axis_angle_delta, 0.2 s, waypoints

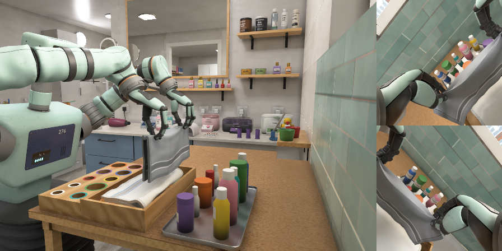R 571 -86 198, 1 0 -100, 100 -3 1, 1, tips 14 34 103, 18 48 105, 5 46 105. L 576 89 199, 0 1 -100, -100 3 0, 1, tips 13 -35 103, 18 -49 105, 4 -47 104. Base. Camera 859 -653 307, -33 93 -14, 94 33 0

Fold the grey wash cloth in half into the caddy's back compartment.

right position: -0.1 -1.9 -0.2; rotation: -0.24 0.70 0.67 0.7; gripper: 0.0; thumb: 0.3 3.0 -1.7; index: -0.2 -2.3 -1.1; middle: -0.1 -0.9 -0.5
left position: -0.2 -1.9 -0.2; rotation: -0.84 -0.45 -0.30 0.2; gripper: 0.0; thumb: 0.4 -2.9 -1.7; index: -0.1 2.2 -1.1; middle: 0.0 1.0 -0.5
base: 0.0 0.0 0.0
